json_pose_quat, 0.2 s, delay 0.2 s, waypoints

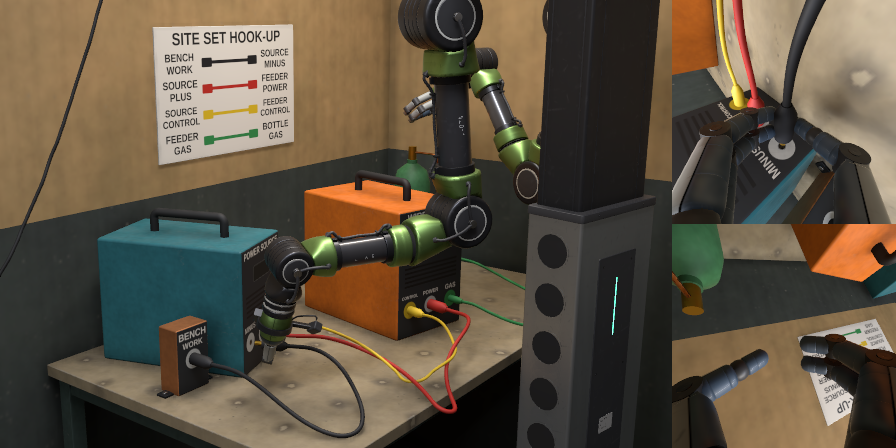R 564 -208 435, 62 52 -59, -49 84 22, 31, tips 0 -24 129, 12 24 130, -12 24 130. L 292 443 71, 61 -42 -67, -35 62 -70, 17, tips 0 18 144, 12 -16 145, -12 -15 146. Base. Camera -1019 1446 712, 73 -65 -24, -66 -75 0
{"right": {"position": [0.564, -0.208, 0.435], "rotation": [0.400, -0.187, 0.872, 0.211], "gripper": 0.031, "thumb": [0.000, -0.024, 0.129], "index": [0.012, 0.024, 0.130], "middle": [-0.012, 0.024, 0.130]}, "left": {"position": [0.292, 0.443, 0.071], "rotation": [0.244, -0.294, 0.865, -0.324], "gripper": 0.017, "thumb": [0.000, 0.018, 0.144], "index": [0.012, -0.016, 0.145], "middle": [-0.012, -0.015, 0.146]}, "base": [0.000, 0.000, 0.000]}

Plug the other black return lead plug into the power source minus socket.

{"right": {"position": [0.564, -0.208, 0.436], "gripper": 0.030, "index": [0.012, 0.023, 0.130]}, "left": {"position": [0.311, 0.454, 0.072], "rotation": [0.242, -0.296, 0.865, -0.326], "gripper": 0.003, "thumb": [0.000, -0.008, 0.131], "index": [0.012, 0.006, 0.135], "middle": [-0.012, 0.009, 0.134]}, "base": [0.000, 0.000, -0.001]}
